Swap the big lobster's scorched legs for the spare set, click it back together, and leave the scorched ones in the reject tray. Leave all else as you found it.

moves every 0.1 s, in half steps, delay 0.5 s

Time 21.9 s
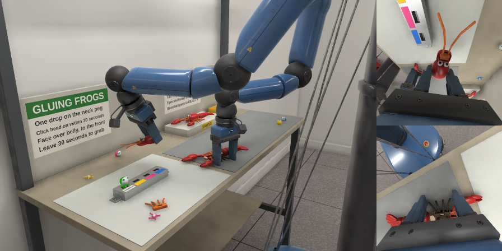C516 R529604496500600500422500437063e598535535 L471579486536588530437500577037e528521452

R500500500
R500496500
R501486502
R501476504
R502460511
R503442521
R505426533
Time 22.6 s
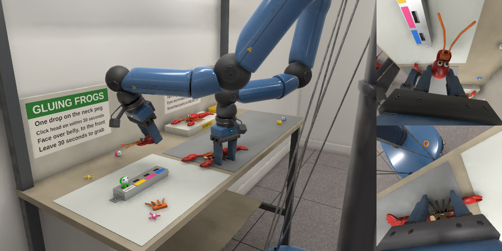C516 R529604496500600500422500437053e598535535 L471579486536588530437500577037e528521452

R504420544
R505436560502502499500
R508458576
R510480590
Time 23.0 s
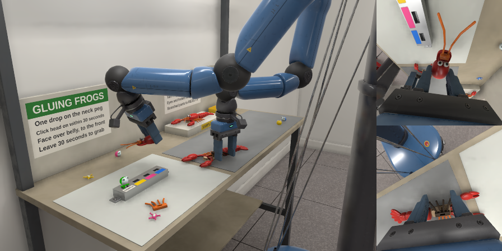C516 R529598497500600500422500437053e599535536 L471579486536588530437500577037e528521452

R511494600
R509500604
R510502606
R510502606 L500500500
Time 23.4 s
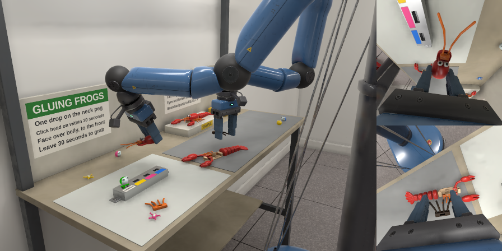C516 R530583507500600500422500438053e603536539 L471579486536588530437500577037e528521452

R509500604501502502500
R510500603
R509500604
R510500606
